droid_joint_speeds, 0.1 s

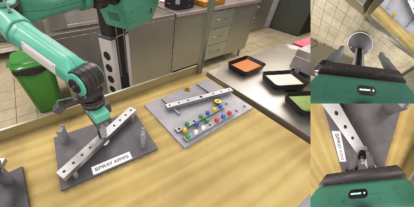R joints 79 91 -96 93 -91 73 -69, 445 -655 72, 1 0 -100, -95 31 -1, 24. L joints 110 24 -80 123 -66 94 -79, 370 26 353, 1 0 -100, 0 -100 0, 110. Torso joints 713. Base. Camera 823 -899 549, -42 64 -65, 83 56 1

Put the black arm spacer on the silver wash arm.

[0.00, 0.00, 0.00, 0.00, 0.00, 0.00, 0.00, 1.00, 0.00, 0.00, 0.00, 0.00, 0.00, 0.00, 0.00, 0.00, 0.000, 0.000, 0.000, 0.00]
